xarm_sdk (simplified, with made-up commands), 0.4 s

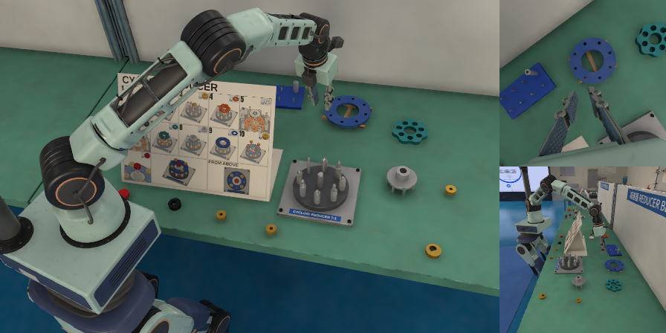R 675 -248 103, 26 -1 -97, -9 -100 -1, 28. Base. Camera -341 -643 1024, 57 37 -74, 47 -88 -8
arm.set_servo_cartesian([675.0, -248.3, 102.7, -179.1, -15.0, -5.7])
arm.set_gripper_position(171)
base.move(0.0, 0.0, 0.0)

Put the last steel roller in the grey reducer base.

arm.set_servo_cartesian([744.2, -155.0, 95.3, -180.0, -17.6, -7.7])
